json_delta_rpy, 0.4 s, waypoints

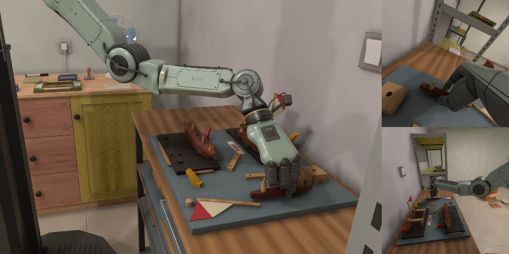R 690 -470 883, 21 -3 -98, 1 -100 4, 3, tips 20 39 149, 21 70 150, 8 53 82, -13 48 73. Camera 337 -1093 1293, 17 92 -36, 98 -17 3

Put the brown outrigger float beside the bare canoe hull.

{"arm": {"position": {"x": -35.0, "y": 15.2, "z": 36.8}, "rotation": {"roll": 0.8, "pitch": 0.1, "yaw": 7.0}, "grip": 0.00, "thumb": {"thumb_x": 1.1, "thumb_y": 10.9, "thumb_z": -3.1}, "index": {"index_x": 1.1, "index_y": -9.3, "index_z": -2.9}, "middle": {"middle_x": 0.1, "middle_y": 0.1, "middle_z": -5.5}, "ring": {"ring_x": 0.0, "ring_y": 1.8, "ring_z": -5.0}}}
